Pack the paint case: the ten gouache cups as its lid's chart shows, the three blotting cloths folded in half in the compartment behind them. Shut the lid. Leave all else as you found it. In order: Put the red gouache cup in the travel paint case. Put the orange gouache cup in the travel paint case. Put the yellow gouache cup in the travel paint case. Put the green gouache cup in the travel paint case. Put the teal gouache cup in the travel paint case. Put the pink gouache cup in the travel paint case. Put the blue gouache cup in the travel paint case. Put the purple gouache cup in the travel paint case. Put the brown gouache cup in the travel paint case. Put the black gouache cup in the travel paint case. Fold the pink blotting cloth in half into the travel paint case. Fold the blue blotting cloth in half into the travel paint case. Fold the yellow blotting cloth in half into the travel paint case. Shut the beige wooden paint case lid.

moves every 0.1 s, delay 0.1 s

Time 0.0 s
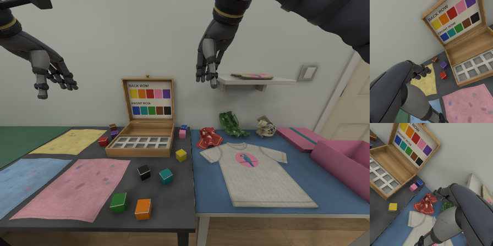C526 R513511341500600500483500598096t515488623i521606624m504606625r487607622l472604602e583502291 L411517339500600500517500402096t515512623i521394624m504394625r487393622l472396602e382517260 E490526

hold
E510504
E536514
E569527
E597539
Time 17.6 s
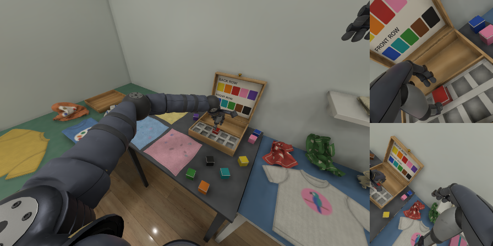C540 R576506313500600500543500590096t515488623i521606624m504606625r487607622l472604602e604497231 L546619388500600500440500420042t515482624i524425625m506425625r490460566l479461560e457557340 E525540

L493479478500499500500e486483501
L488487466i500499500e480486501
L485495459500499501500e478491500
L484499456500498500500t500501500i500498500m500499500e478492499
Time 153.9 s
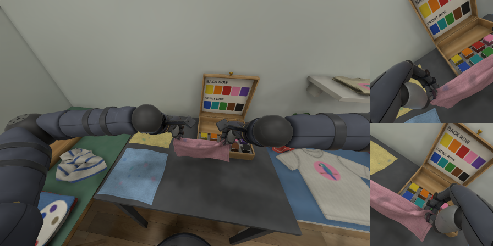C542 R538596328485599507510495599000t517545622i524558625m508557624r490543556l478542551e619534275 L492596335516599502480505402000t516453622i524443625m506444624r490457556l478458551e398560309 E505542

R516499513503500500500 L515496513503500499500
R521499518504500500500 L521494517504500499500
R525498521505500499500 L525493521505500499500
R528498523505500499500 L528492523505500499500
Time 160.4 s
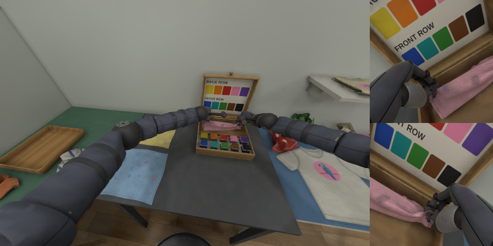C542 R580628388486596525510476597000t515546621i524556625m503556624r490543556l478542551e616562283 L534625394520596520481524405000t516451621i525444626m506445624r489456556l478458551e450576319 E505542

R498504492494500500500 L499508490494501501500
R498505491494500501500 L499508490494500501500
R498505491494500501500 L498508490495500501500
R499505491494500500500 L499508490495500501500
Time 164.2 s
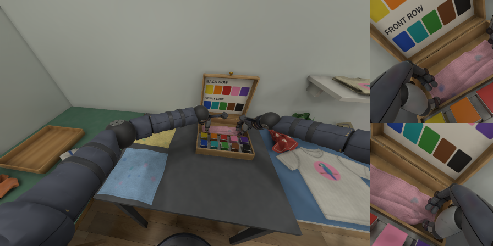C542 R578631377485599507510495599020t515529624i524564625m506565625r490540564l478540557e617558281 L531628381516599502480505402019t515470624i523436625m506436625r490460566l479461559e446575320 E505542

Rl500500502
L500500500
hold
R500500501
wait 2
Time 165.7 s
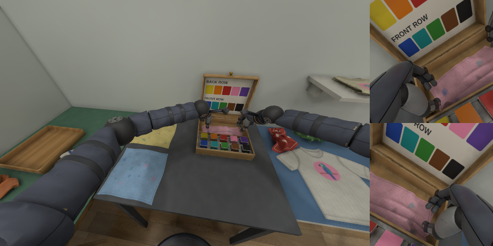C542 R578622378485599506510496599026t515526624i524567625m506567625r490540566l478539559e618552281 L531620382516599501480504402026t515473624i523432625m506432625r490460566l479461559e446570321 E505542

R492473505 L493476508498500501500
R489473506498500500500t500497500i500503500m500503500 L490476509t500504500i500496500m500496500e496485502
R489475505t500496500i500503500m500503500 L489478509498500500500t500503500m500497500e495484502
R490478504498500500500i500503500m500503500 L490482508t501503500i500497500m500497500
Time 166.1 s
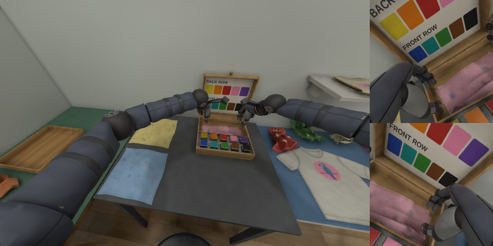C542 R574610379485599503510499599034t515523624i524571625m506571625r490540566l478539559e616548283 L528610385516599499480502402035t514478624i523428625m506428625r490460566l479461559e445564321 E505542

R492485503 L493486506499500500500
R496491503 L496491504
R499496501m500501500 L498496502t500501500
hold
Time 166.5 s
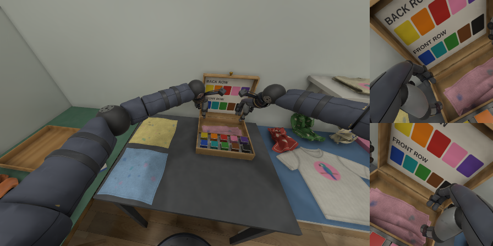C542 R572605381485599502510500599039t515520624i524574625m506574625r490540566l478539559e614546284 L525605388516599497480500402040t515480624i523426625m506426625r490460566l479461559e444562322 E505542

hold
hold
R494501498t500499500i500501500 L495500498i500499500
R488501496t500498500i500502500m500502500 L488501496t500502500i500498500m500498500
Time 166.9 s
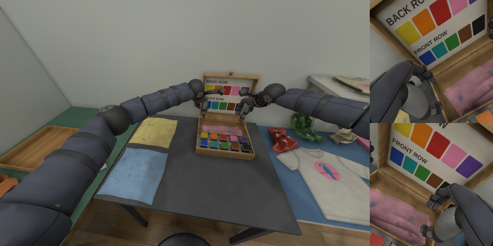C542 R571604381484599502510500599040t515520624i524574625m506575625r490540566l478539559e614546284 L525604388516599497480500402040t515481624i523426625m506426625r490460566l479461559e444562322 E505542

R477501493i500502500 L476501492
R466501489t501496500i500504500m500503500 L466501489t500504500i500497500m500496500
R457501486i500503500 L457501486
R452501484t500496500i500503500m500503500e487493512 L453502484t500504500i500496500m500496500e451502491
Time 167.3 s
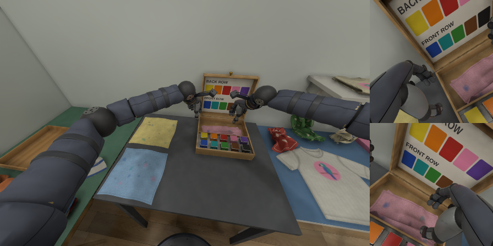C542 R557605376484599502510500599047t515516624i524578625m506578625r490540566l478539559e611545287 L511605383516599498480501402047t515484624i523423625m506422625r490460566l479461559e428564320 E505542

R451502483t500497500i500502500m500503500e484493514 L451503483e451500488
R451502483t500497500i500503500m500504500e482496515 L451503483t500503500i500496500m500497500
R451503483t500497500i500503500e479496516 L451503483t500503500
R451502483t500497500i500504500m500503500 L451502484t500504500i500497500m500497500
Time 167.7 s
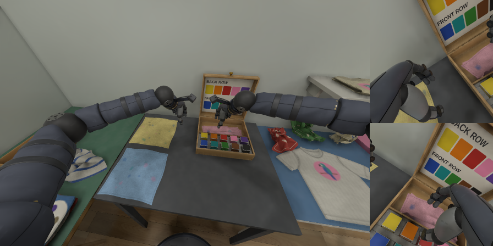C542 R539606370485599502510500599053t515513624i524581625m507581625r490540566l478539559e606543292 L492606377516599498480501402053t515487624i523419625m506419625r490460566l479461559e411564316 E505542

R452503482t500497500 L452503482
R453503479i500502500m500502500 L453503479i500498500m500498500
R455505475 L456504476
R458506472 L458506472
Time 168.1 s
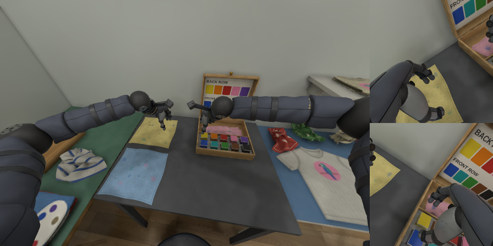C542 R518607362485599502510500599059t515510624i524584625m507584625r490540566l478539559e595542299 L472607369516599498480501402059t515490624i523416625m506416625r490460566l479461559e392565305 E505542

R460507469 L460507469500501500500e465496464
R460507467501500500500 L461507469e465493460
R460507467501501500500 L461507468
R461507467 L461508468
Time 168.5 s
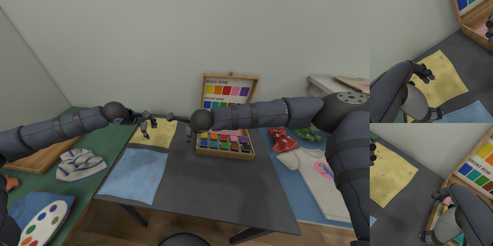C542 R500611348485599503511499599059t515510624i524584625m507584625r490540566l478539559e584543305 L454610356516599498479501402060t515491624i523416625m506416625r490460566l479461559e376564289 E505542

R461508467 L461508468500501500500
R461508467500500500500 L461507468
R461507467 L461507469
R461507467501501500500 L461507469500501500500
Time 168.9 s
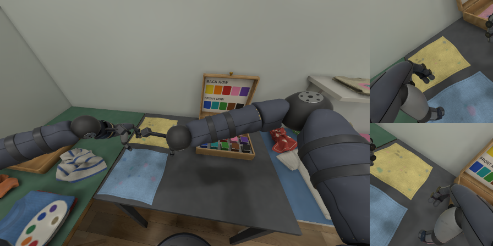C542 R481614332485599503511499599059t515510624i524584625m507584625r490540566l478539559e564546310 L435614340516599498478502402060t515491624i523416625m506416625r490460566l479461559e363559263 E505542

R461508468e458517504 L462508469
R464510470e463532502 L464510470
R475514479e474537499 L475514479
R487518489e487534498 L487518489e499497486
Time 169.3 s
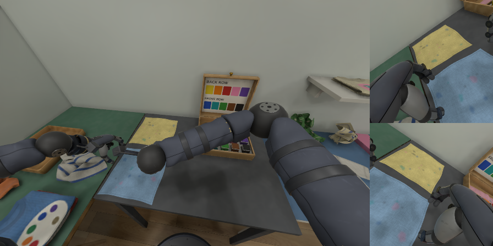C542 R467618321485599504512498599059t515510624i524584625m507584625r490540566l478539559e551553312 L421618329516599499478502403060t515491624i523416625m506416625r490460566l479461559e360554246 E505542

R495515497e495525498 L495515497
R499510499e498518498 L498509500
R499503499e500508499 L499503500
L500501499
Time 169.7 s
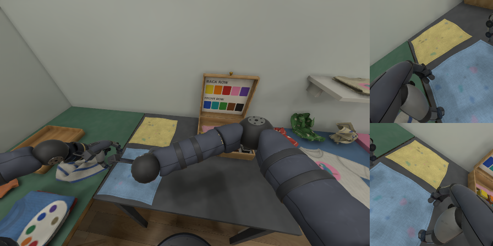C542 R465623319485599504512498599059t515510624i524584625m507584625r490540566l478539559e547564310 L419623327516599498477502403060t515491624i523416625m506416625r490460566l479461559e359553242 E505542

hold
hold
R501503500e500506499 L501502500
R501506500t500501500e500512498 L500506500t500499500
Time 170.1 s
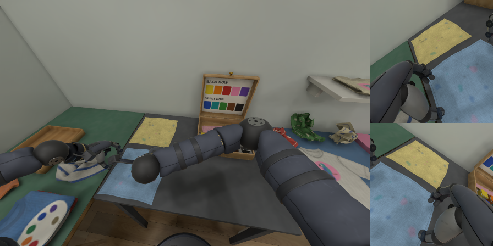C542 R465623319485599504512498599059t515510624i524584625m507584625r490540566l478539559e547565310 L419624327516599498478502403060t515491624i523416625m506416625r490460566l479461559e359553243 E505542

R500511500t500506500i500497500m500497500r500500499e502519497 L500511500t500494500i500503500m500502500r500500499
R500515501t500504500r500499500e502526495 L500515500t500496500m500503500r501500500
R500518500t500507499i500496500m500496499r500500499e503528494 L500518500t500493500i500504500m500504500r500500499
R500518500t501515498i499492500m500492499r500500497l501500497e503528493 L500518500t501484498i500508500m500508499r500500497l500500497
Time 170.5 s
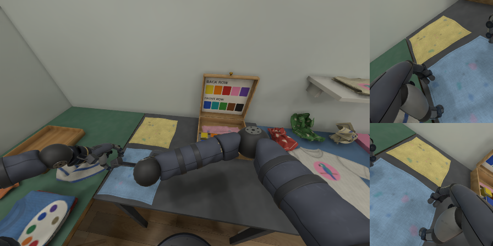C542 R465629319485599504512498599053t515514624i524581625m507582625r490540566l478539559e548573309 L419629327516599498477502403053t515486624i523418625m506418625r490460566l479461559e359554244 E505542

R500518500t500502500i500498500m500498500r500501500l501500500e503527492 L501518499t500498500i500501500m500501500r499500500l500501500
R501517500t500496501r500500501e502526491 L500517499t500504500i500501500m500500501r500500501l500500501
R501514499r500500502l500500502e502521492 L500513500m500499501r500500502
R500510499e501515494 L500509501
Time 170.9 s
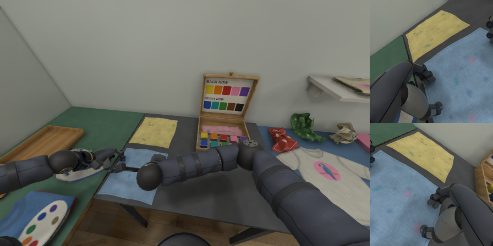C542 R465636319485599504512498599046t515517624i524578625m507578625r490540566l479539559e549584306 L419636327516599498477502403046t515483624i523422625m506421625r490460565l478461559e360555247 E505542

R500506500e501511495 L500506500
R500505500e501510495 L500505499
Re501506497 L500503500
R501502500 L500503500
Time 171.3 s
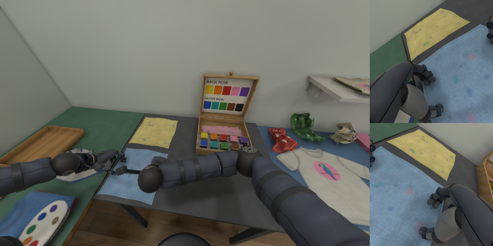C542 R464639319484599504512498599048t515516625i524579625m507579625r490540566l479539560e549591303 L419639327516599499477502403048t515485624i523422625m506422625r490460566l478461560e360556249 E505542

L500503500500500500500m500499500
R500503500
hold
Rm499499500
Rt500501499i500497500m499497500
Rt500508499r500500499l500500499 Lt500491500i500504500m500503500r500500499l501500499
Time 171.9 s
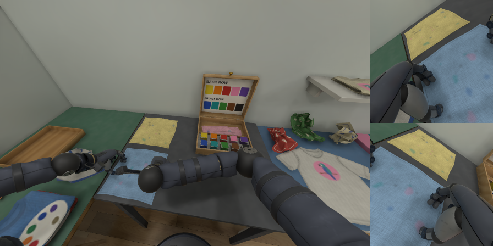C542 R464639319484599504512498599048t515516624i524578625m506579625r490540566l479539560e549591303 L418639328516599499477502403048t515485624i523422625m506422625r490460566l478461560e360556249 E505542

Rt501515498i499494499m500494499r500500497l500500497 Lt501483498i500508499m500507499r500500497l501500497
Rt501520496i499492499m500491498 Lt502476496i499511499m500511498
Rt501513497r500500497l501500497 Lt501480496r500500497l501500497
Rt499488502i501504501m500501501r500500502l500500502 Lt500493499m500507499r500500497l501500498
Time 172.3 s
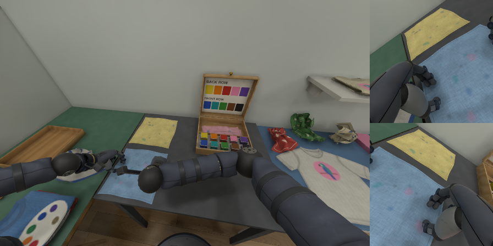C542 R464639319484599504512497599022t516534621i523570624m506573623r490540563l479539557e549591303 L419639327516599499477502403019t516464621i523433624m506429624r490460563l479461557e360556249 E505542

Rm500504502r500500502l500500502 Lt499518503i501491501m500494502r500500502l500500502
Lm500492502r500500502l500500502
Rt499490501m500505502r500500501l500500501 Lt499515502m500491502
Rt499492501r500500501 Lt499510501m500492502r500500502l500500502
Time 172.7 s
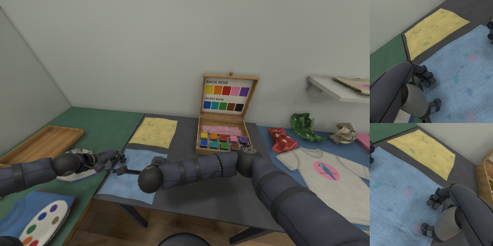C542 R464639319484599504512497599039t515522624i524576626m506574625r490540565l478539559e549591304 L419639328516599499477503403036t516476623i523425625m506426624r490460564l479461558e360556249 E505542

R500500501500500500500t500493501m500505502 L500501501t499508501
Rt500493501 Lt499509501m500494502
Rt500495500
Lt499507501
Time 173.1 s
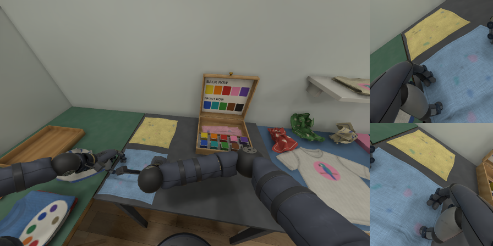C542 R464639319484599505512497599047t515515625i524576626m506576626r490540566l478539559e549591303 L419639328516599499477502403044t515482624i524424625m506424625r490460566l479461559e360556249 E505542

hold
Rt500502500 L500502500500500500500
R500503500501500500500t500503500 L499503500501500500500m500495501
R500504499502500499500t500503500 L499504499502500499500
Rt500503500 Lt499504500
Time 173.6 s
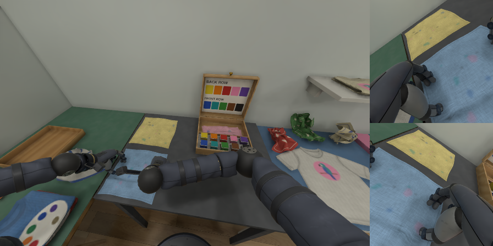C542 R464639319484599505513497599047t515515625i524576626m506576626r490540566l478539559e549591303 L419639328516599500477503403045t515484625i524424625m506423626r490460566l479461559e360556249 E505542

R500505501t500504500i500498500m500499500 L499505499t500499500i500502500m500503500
Rt500508499i499496499m500495498 L499505499500500500500t501491499i500504500m500506499l500500499
Rt501518497i499491499m500489497r500500497l501500498 Lt502479496i499510499m500511497r500500497l500500498
Rt502530492i499486497m499484495 L499504500501500500500t503467490i499516496m499516494l501500497
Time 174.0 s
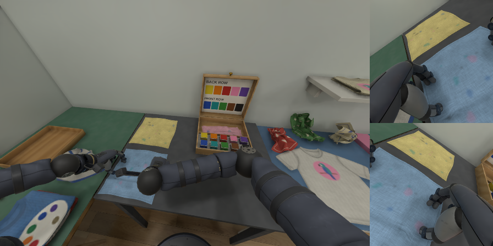C542 R464639319485599506512496599044t516517624i524574625m506577626r490540566l478539559e548591304 L419639327516599501477504403044t514482624i524426625m506422626r490460566l479461559e359556249 E505542

R500504503501500500500t503535489i499484496m499484495r500500497l501500497 L499504502t504464489i499516496m499516495r500500497
R500502503502500500500t502524492i499488497m499488497r500500497 Lt502479492i499511497m500512497r500500497l501499497
Rt500505500i500495500m500494500r500500497l501500498 L500500500501500500500t498521507i501492503m501495504r500500503l500500503
Rt499495504i500498501m500499502r500500497l500500498 Lt498525509m501491505r500500502
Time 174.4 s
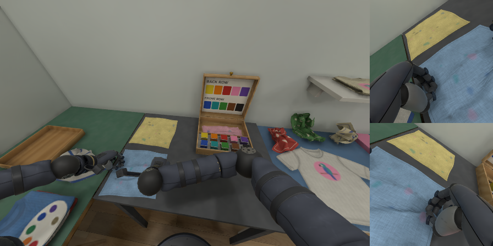C542 R465640319485599507512495599000t518548617i522559622m505559621r490540562l479539556e549591303 L419640327516599501477505403000t517450616i523441622m506440621r490460562l479460556e360556248 E505542

Rt498491504i500500501m501500502 L500500499501500499500t498519507i501494503m501491506r500500502
R500501500501500500500t498490504i500502501m500502502r500501500 Lt499510503i500499501m500493504r500500502
Rt499490503i501504501m500504502r500500502l500500502 L500503500500500500500t499506502i500503500m500499502
R499501500501500500500t499490503i501505502m500506503r499501505 L500503499501500500500t500498500m500501500r500500501
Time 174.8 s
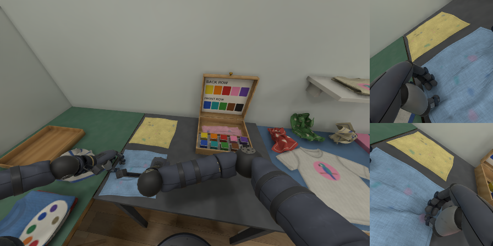C542 R464640319485599509512493599005t516539622i523559624m506558623r490540560l479539554e548591303 L418639327517598503477507403018t515467623i524434626m506435625r490460565l479461560e359556248 E505542

Rt499492503i501502502m501504503r500500506l500500505 Lt501492499i500505499m500504499r500499498l500500498
R500502500501500500500t499493503i500501501r500501503 Lt501485496i499508498m500508497r500500497
Rt499493503i500499500m501503502r500500502l500500502 L499503500501500500500t502481493i499509497m499510496r500500497l501500497
Rt500498501i500497499m500501501 Lt503477490i498511496m499511495r500500497
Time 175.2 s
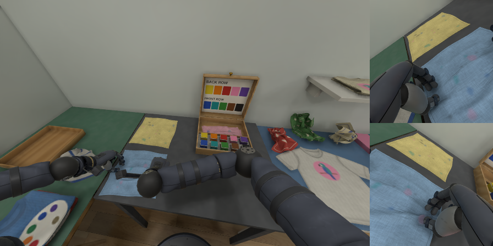C542 R464639319485598510513492599010t516536623i524563626m506561624r490540565l479539559e548591304 L418639327517598504477508403008t516462623i523439625m506438624r490460564l479461558e359556248 E505542

R500504499500500499500t500505499i499494499m499497499r500500499l500500499 Lt502487494i499507497m499508497r500500497l501500497
R500504499t501511497i499492498m499493498r500500497l501500497 Lt501491497i499507498r500500497
Rt502518493i499490497m499490496 L500501500t502485493i498511496m500509497r500500497l500500498
Rt503524489i498488495m499486494r500500497l501501497 Lt502483491i498513495m500510496r500500497l500500498
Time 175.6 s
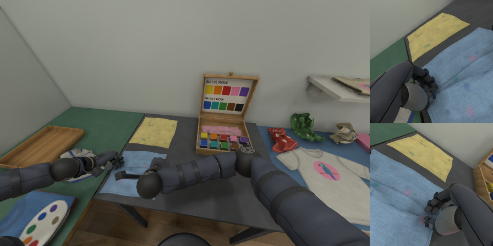C542 R464639319486598511512491599004t516540623i523557625m506560625r490541565l478539558e548590304 L418640327517598505477509403000t517451619i523442624m505444622r491460561l479461555e359556248 E505542

Rt502517492r500500497 Lt501484492i498513496l500500498
Rt502516492i498489496m500488495l500500498 Li498513495m500508496r499499498l500499498
Rt503520489i498488495m500487494r500500497l500500498 Lt501485492i498514495m500509496
Rt503521489i498487495m500486494l500500498 Lt502484491i498515494
